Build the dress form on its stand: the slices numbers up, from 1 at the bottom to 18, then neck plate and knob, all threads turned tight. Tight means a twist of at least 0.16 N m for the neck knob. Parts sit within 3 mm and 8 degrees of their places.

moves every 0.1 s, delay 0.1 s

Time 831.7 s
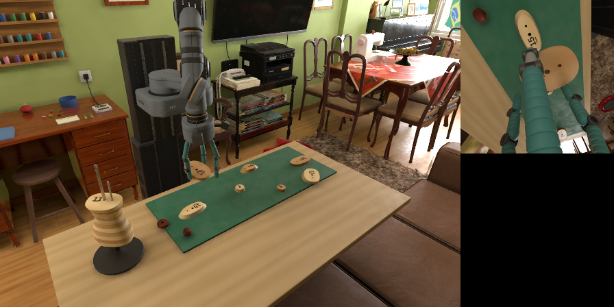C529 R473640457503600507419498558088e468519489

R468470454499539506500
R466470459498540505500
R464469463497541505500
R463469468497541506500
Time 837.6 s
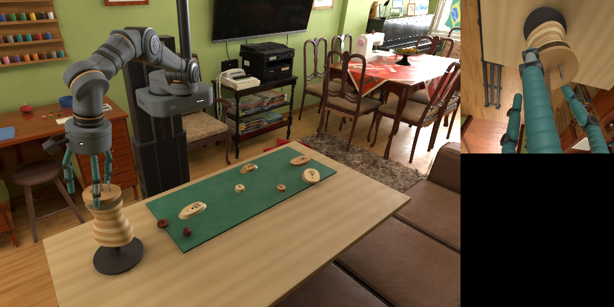C529 R408625406482598497598518507088e437540464

R500507500
R500503500
hold
hold
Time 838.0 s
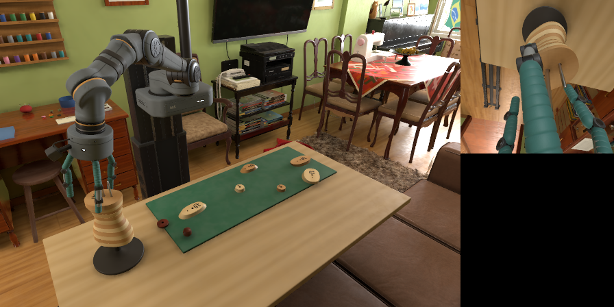C529 R407627406482598497598518507101e437541464

hold
R500490500
R500478500
R500463500
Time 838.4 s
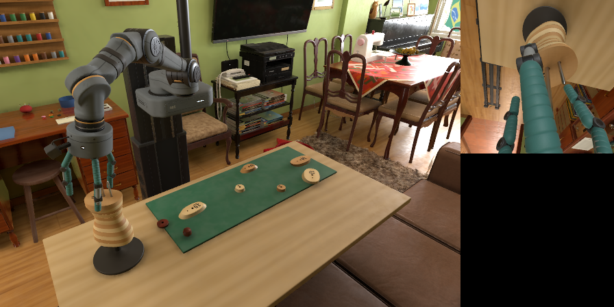C529 R407622406482598497598518507101e437538465

R501451501
R504443503501499500500
R511444505502496500500
R528462513503488499500
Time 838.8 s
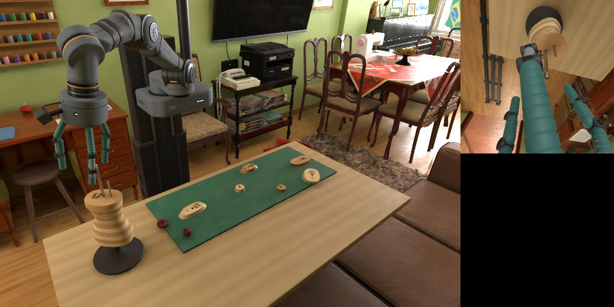C529 R410599407482598496598519510101e437529467

R546483523504481499500
R557500528505477499500
R559511528505476499500
R556519526505476499500
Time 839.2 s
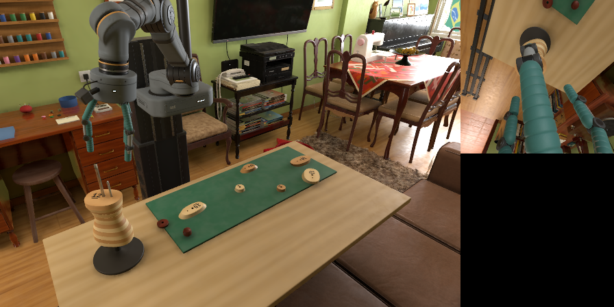C529 R431597419484599496590516542101e450520480

R554522525505476499497
R554522525505476499500
R555522525504477499500
R555523525504476499500
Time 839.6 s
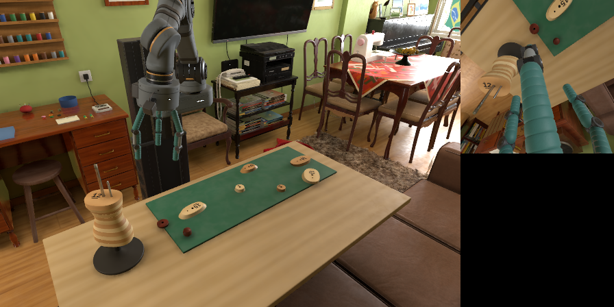C529 R455607431486599497568512572098e464517490

R554523525504476499500
R554522525504477498500e528503517
R555522525503477498500
R555523526503476499500
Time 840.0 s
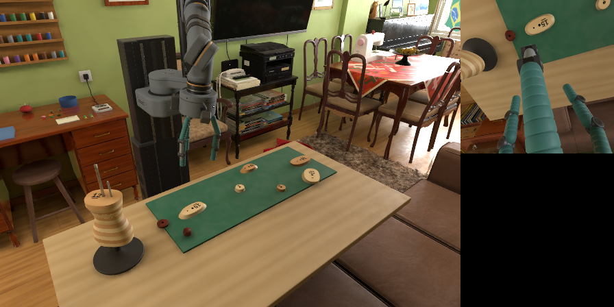C529 R478617443489599498538506592098e476518497

R554523525503476499500
R553523525503477498500
R553522527503476498500
R553522529502476498500
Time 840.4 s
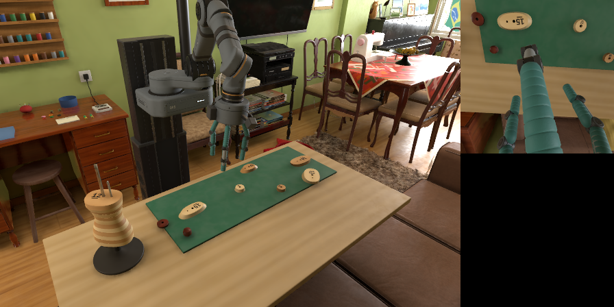C529 R501627456490600499502502600098e488521502

R553523530502476498497
R551523530502476498500
R551522530502476498500
R550522531502476498500
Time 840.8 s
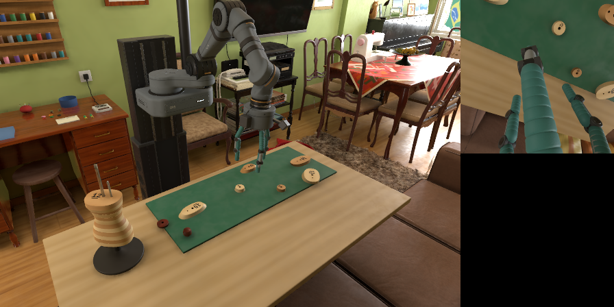C529 R523637470492600499466499594095e502526508

R550523532502476498500
R550523533502475497500
R550523533501476497500
R550523533501476497500
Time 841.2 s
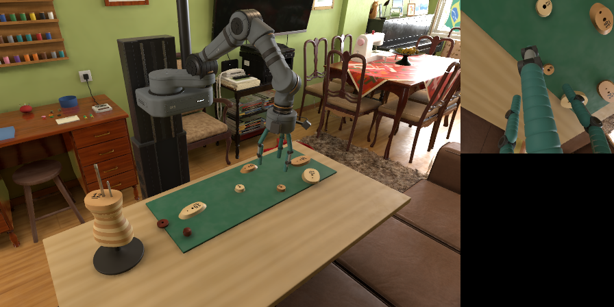C529 R545648486495600499434497575095e515534514

R550523533501476498500
R550522532501476498500
R550522533501475497500
R549522532501476497500
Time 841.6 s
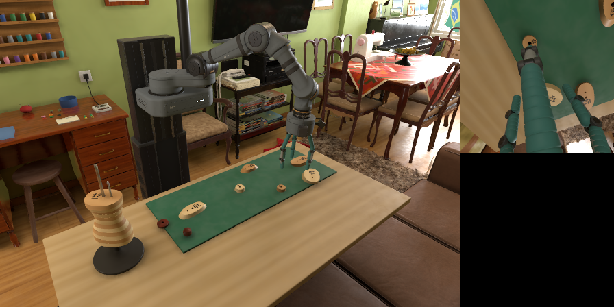C529 R566658501497600499411497545095e528545523

R547523531501477497497
R538524524501482497500
R527525515500488498500
R515523507500493498500
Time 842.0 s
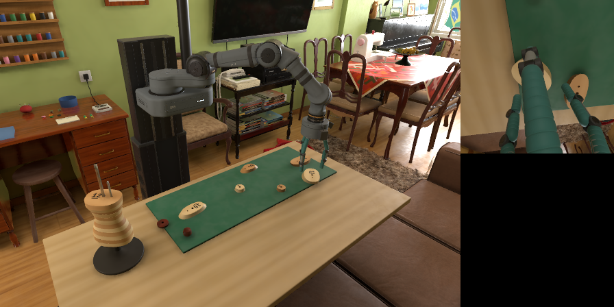C529 R581669514498600500402498518092e537561529

R506519502
R502510498
hold
R500500499500500499500
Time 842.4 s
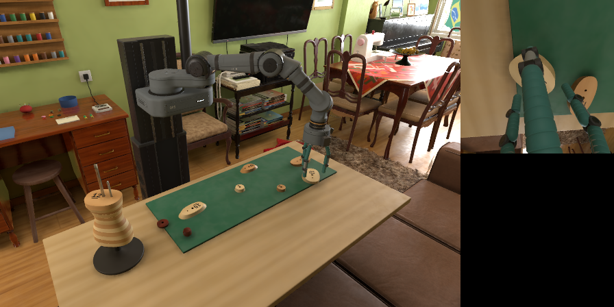C529 R583674514499600500401499516092e537566529

hold
hold
R500507499
R499513499
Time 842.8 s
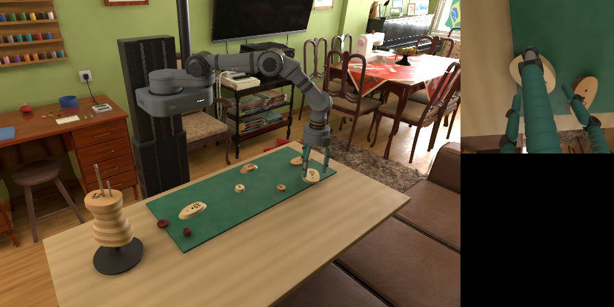C529 R583675514500600500401500516092e537566529

R499515499
R500513499500501500481
R501509500
R500504500
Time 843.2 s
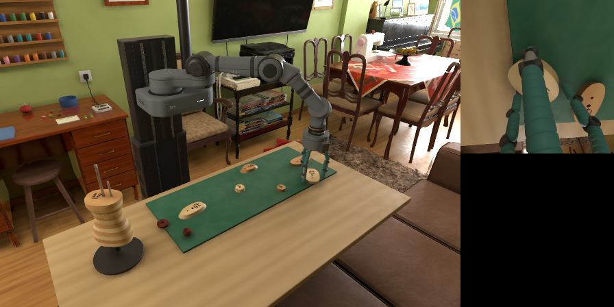C529 R583681514499600500401499517086e538572529

hold
hold
hold
hold
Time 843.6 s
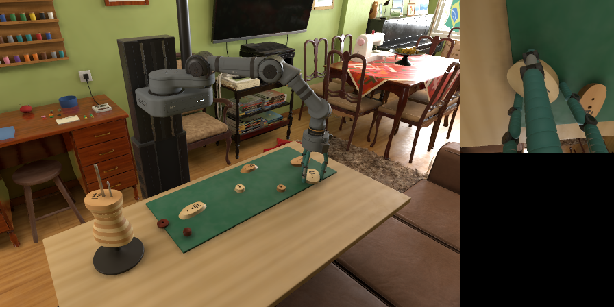C529 R583681514500600500401500517082e538571529

hold
hold
R500499500
R500496500
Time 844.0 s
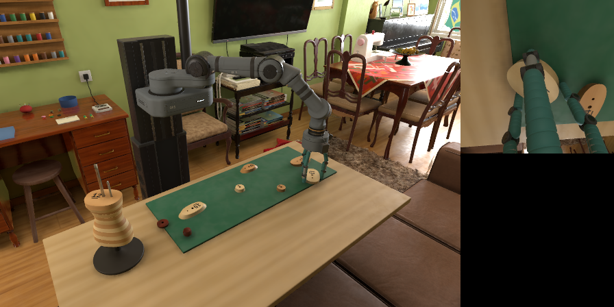C529 R583681514500600500401500517082e538571529

R500487500
R500479500
R500476500
R499478500
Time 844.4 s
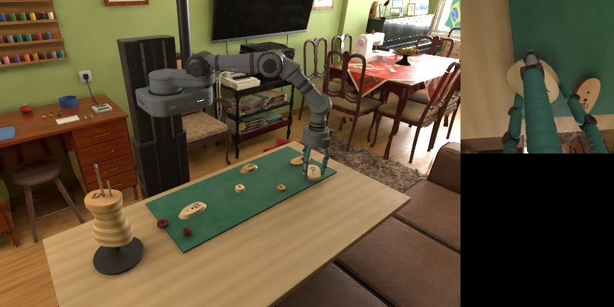C529 R583673514500600500401500517082e537564529

R499487500
hold
hold
hold
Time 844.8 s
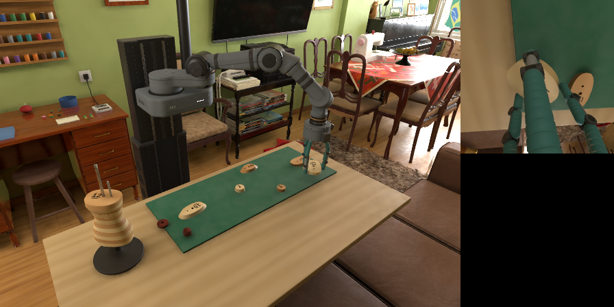C529 R583670514500600500401500517082e537562529

hold
R492496495500497500500
R482491488500494500500
R470485479500492500500
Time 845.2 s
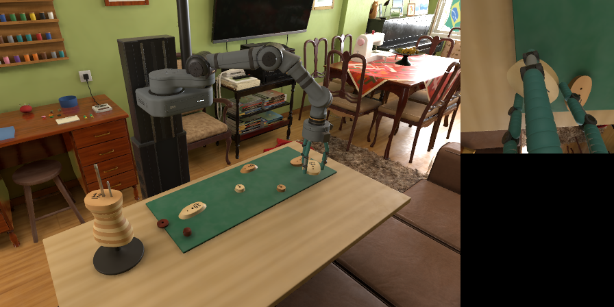C529 R580668511500600500401500512082e535557527

R460480473500489500500
R453477469501487501500e474465480
R450476467501486502500
R449476467500486502500
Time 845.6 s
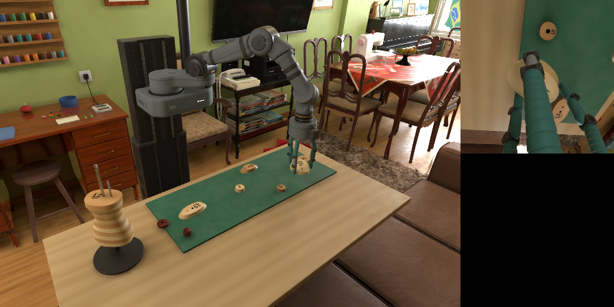C529 R561658497501600500400501493082e525542518

R449476466500486502500
R449476466500486501500
R448476465500485501500
R448476466501485502500
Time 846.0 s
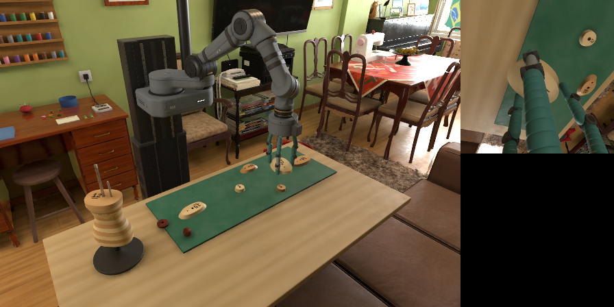C529 R539647481501600499404501471082e510529508

R449476466501486502500
R449476466500486501500
R448476467500486501500
R447475468501486501500
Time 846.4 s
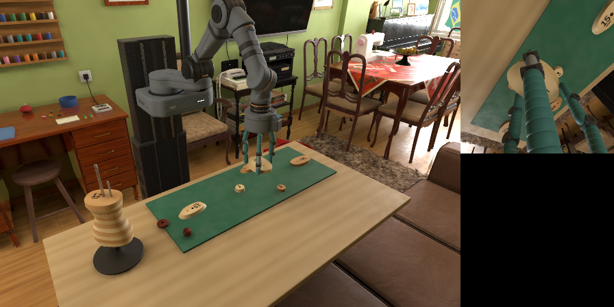C529 R517637466501600499413500451082e493520500

R447476468501486501500
R447476470500486501500
R447476471500485501500
R446476472500485501500
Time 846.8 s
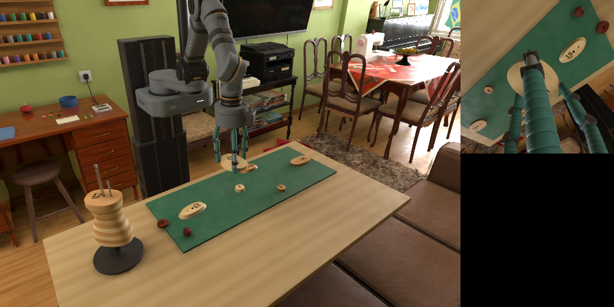C529 R495626451500600500426500433082e476514494

R446476472500486501500
R445476472500486501500
R445476473500486501500
R445477473500486500500
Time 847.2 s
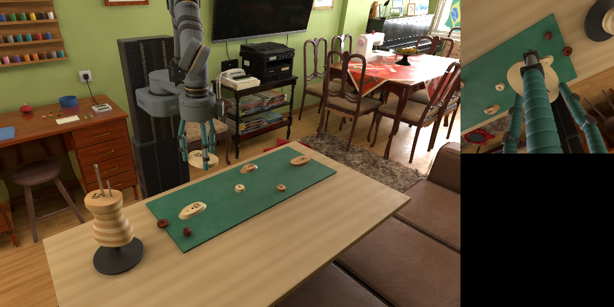C529 R471615438500600500442499418082e461512489

R445476473500486500500
R445476473500486501500
R446477474500486501500
R446477474500486500500
